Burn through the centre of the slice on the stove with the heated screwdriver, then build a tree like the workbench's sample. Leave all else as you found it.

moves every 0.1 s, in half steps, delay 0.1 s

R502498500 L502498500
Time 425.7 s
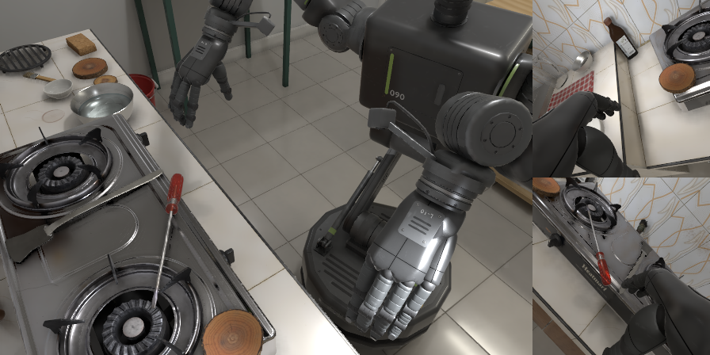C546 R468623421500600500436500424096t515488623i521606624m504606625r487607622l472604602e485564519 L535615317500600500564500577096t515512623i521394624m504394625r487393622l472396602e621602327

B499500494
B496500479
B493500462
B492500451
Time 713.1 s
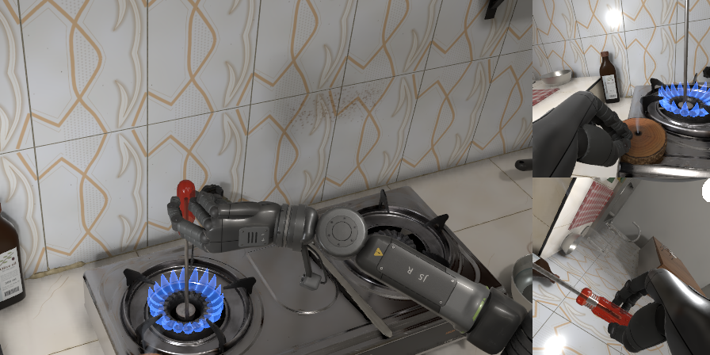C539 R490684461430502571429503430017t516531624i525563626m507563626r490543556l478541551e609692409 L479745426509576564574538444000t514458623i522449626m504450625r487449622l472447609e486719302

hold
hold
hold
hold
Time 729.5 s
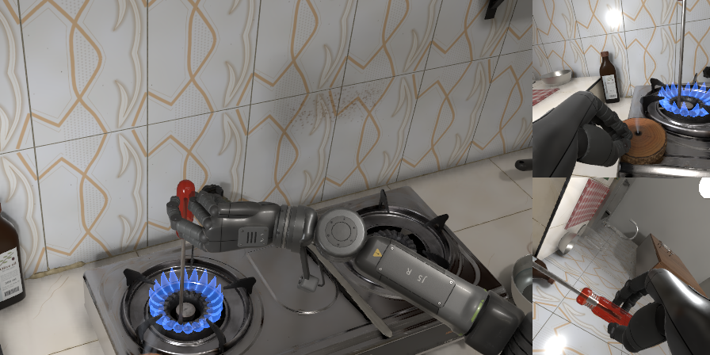C539 R490684461430503571429500430017t516531624i525563625m506563625r490543556l478541551e609693409 L479745426510576564574538444000t514458623i522449626m504450625r487449622l472447609e486719302

hold
hold
hold
hold
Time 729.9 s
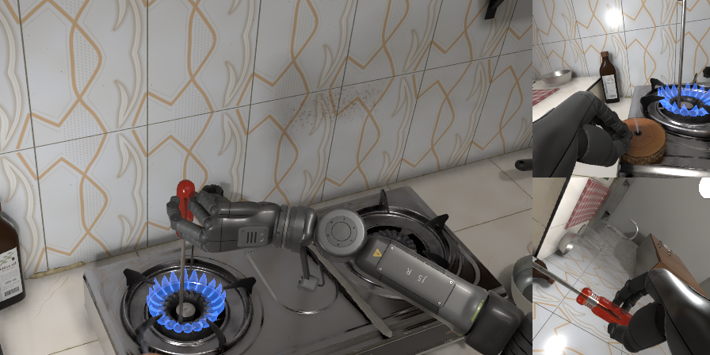C539 R490684461430503571429500430017t516531624i525563625m506563625r490543556l478541551e609693409 L479745426510576564574538444000t514458623i522449626m504450625r487449622l472447609e486719302

hold
hold
hold
hold
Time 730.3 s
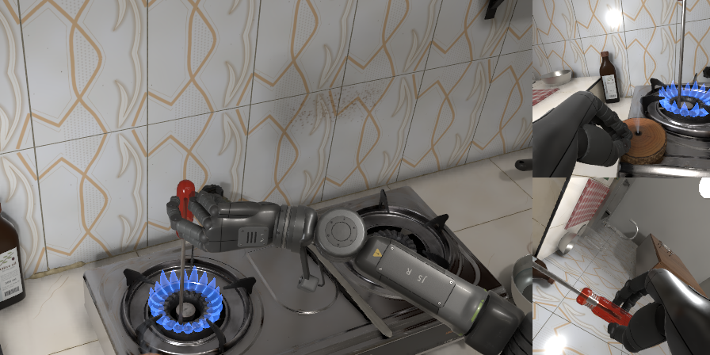C539 R490684461430503571429500430017t516531624i525563625m506563625r490543556l478541551e609693409 L479745426510576564574538444000t514458623i522449626m504450625r487449622l472447609e486719302

hold
hold
hold
hold
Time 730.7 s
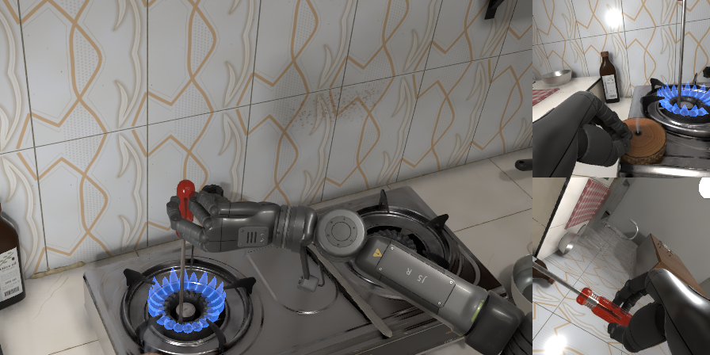C539 R490684461430503571429500430017t516531624i525563625m506563625r490543556l478541551e609693409 L479745426510576564574538444000t514458623i522449626m504450625r487449622l472447609e486719302

hold
hold
hold
hold
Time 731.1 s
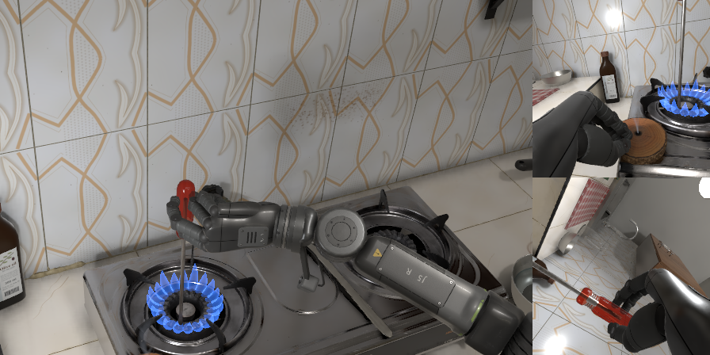C539 R490684461430503571429500430017t516531624i525563625m506563625r490543556l478541551e609693409 L479745426510576564574538444000t514458623i522449626m504450625r487449622l472447609e486719302

hold
hold
hold
hold
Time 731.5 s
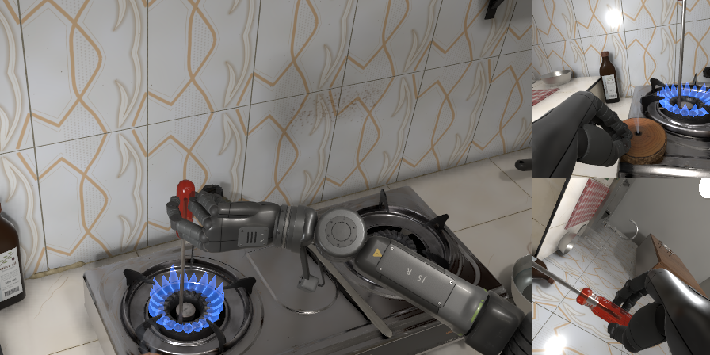C539 R490684461430503571429500430017t516531624i525563625m506563625r490543556l478541551e609693409 L479745426510576564574538444000t514458623i522449626m504450625r487449622l472447609e486719302

hold
hold
hold
hold
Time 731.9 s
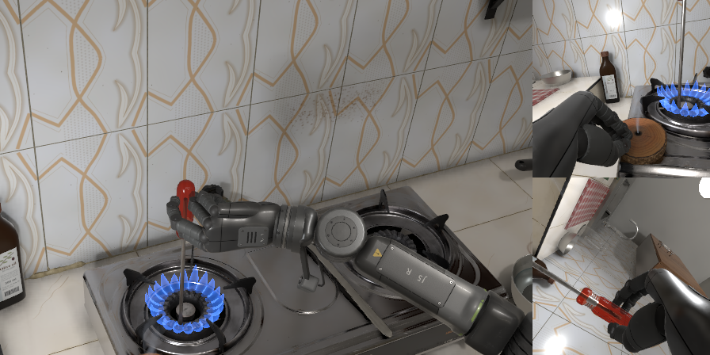C539 R490684461430503571429500430017t516531624i525563625m506563625r490543556l478541551e609693409 L479745426510576564574538444000t514458623i522449626m504450625r487449622l472447609e486719302

hold
hold
hold
hold
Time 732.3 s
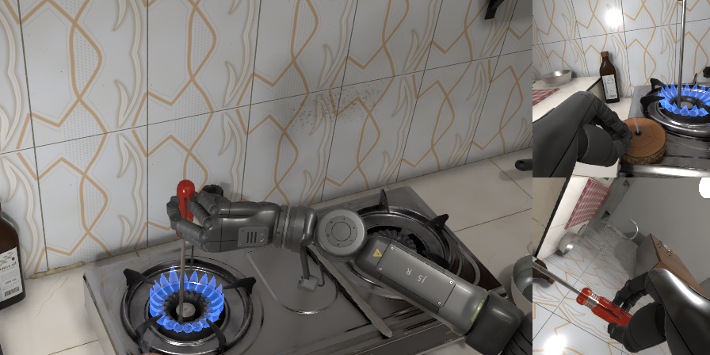C539 R490684461430503571429500430017t516531624i525563625m506563625r490543556l478541551e609693409 L479745426510576564574538444000t514458623i522449626m504450625r487449622l472447609e486719302

hold
hold
hold
hold
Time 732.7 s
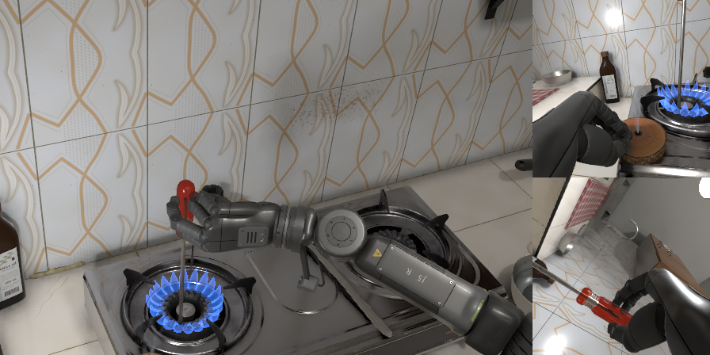C539 R490684461430503571429500430017t516531624i525563625m506563625r490543556l478541551e609693409 L479745426510576564574538444000t514458623i522449626m504450625r487449622l472447609e486719302

hold
hold
hold
hold
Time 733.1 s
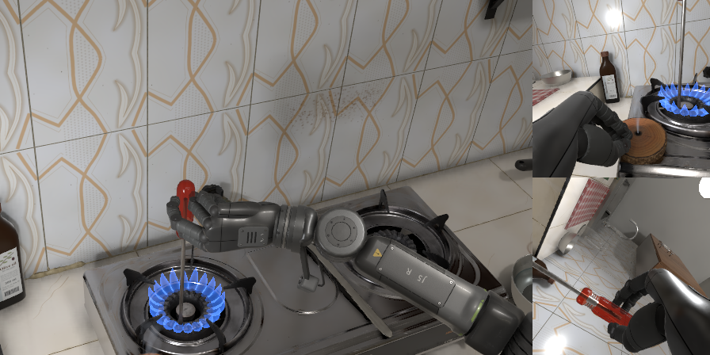C539 R490684461430503571429500430017t516531624i525563625m506563625r490543556l478541551e609693409 L479745426510576564574538444000t514458623i522449626m504450625r487449622l472447609e486719302

Rt500524491i497488496
hold
hold
hold
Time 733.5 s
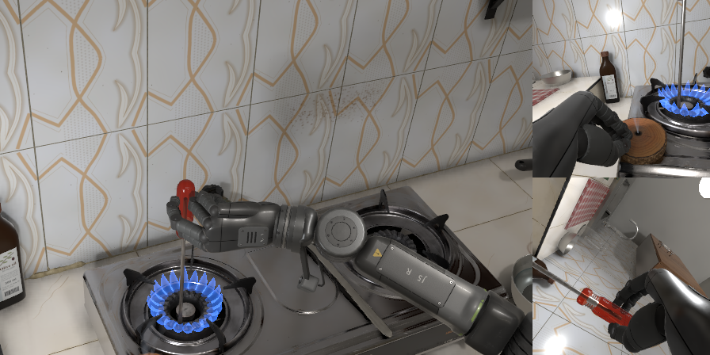C539 R490684461430503571429500430017t515531624i523563625m506563625r490543556l478541551e609693409 L479745426510576564574538444000t514458623i522449626m504450625r487449622l472447609e486719302

hold
hold
hold
hold
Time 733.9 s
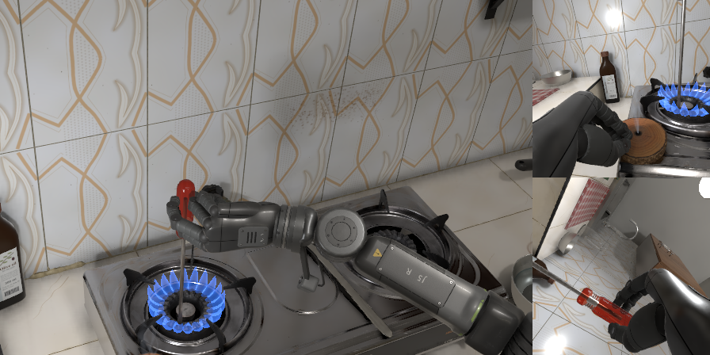C539 R490684461430503571429500430017t515531624i523563625m506563625r490543556l478541551e609693409 L479745426510576564574538444000t514458623i522449626m504450625r487449622l472447609e486719302

hold
hold
hold
hold
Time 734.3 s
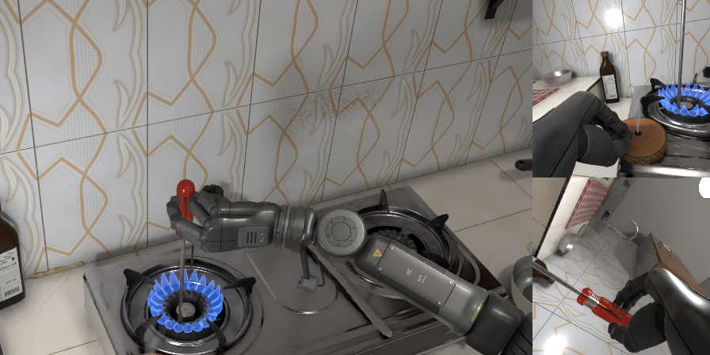C539 R490684461430503571429500430017t515531624i523563625m506563625r490543556l478541551e609693409 L479745426510576564574538444000t514458623i522449626m504450625r487449622l472447609e486719302

hold
hold
hold
hold
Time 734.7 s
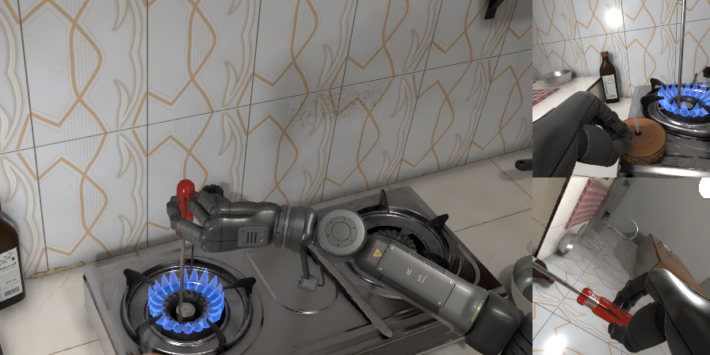C539 R490684461430503571429500430017t515531624i523563625m506563625r490543556l478541551e609693409 L479745426510576564574538444000t514458623i522449626m504450625r487449622l472447609e486719302

hold
hold
hold
hold
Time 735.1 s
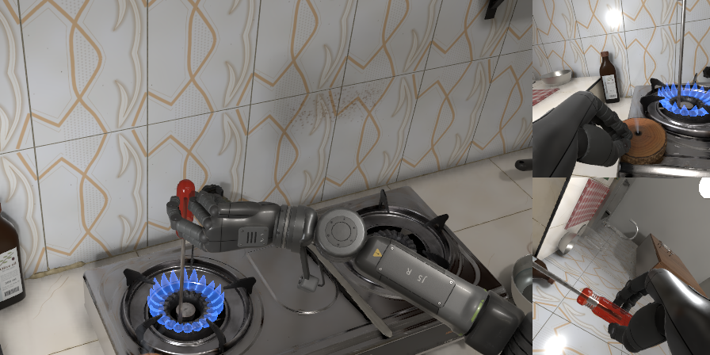C539 R490684461430503571429500430017t515531624i523563625m506563625r490543556l478541551e609693409 L479745426510576564574538444000t514458623i522449626m504450625r487449622l472447609e486719302

hold
hold
hold
hold
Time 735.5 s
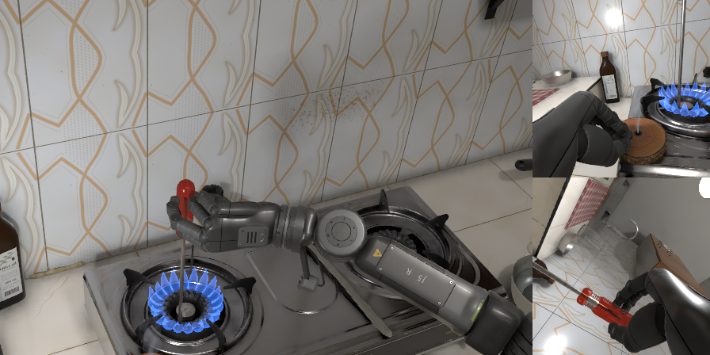C539 R490684461430503571429500430017t515531624i523563625m506563625r490543556l478541551e609693409 L479745426510576564574538444000t514458623i522449626m504450625r487449622l472447609e486719302

hold
hold
hold
hold
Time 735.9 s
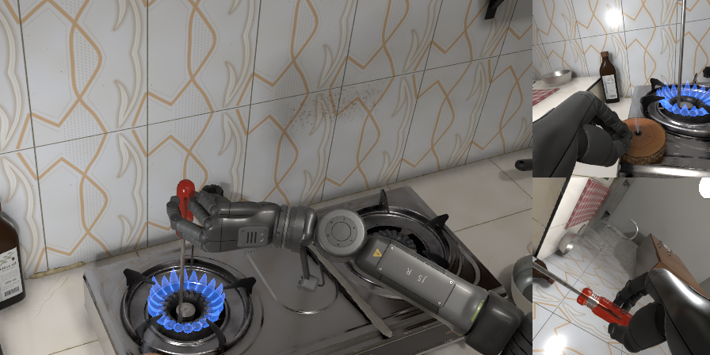C539 R490684461430503571429500430017t515531624i523563625m506563625r490543556l478541551e609693409 L479745426510576564574538444000t514458623i522449626m504450625r487449622l472447609e486719302

hold
hold
hold
hold
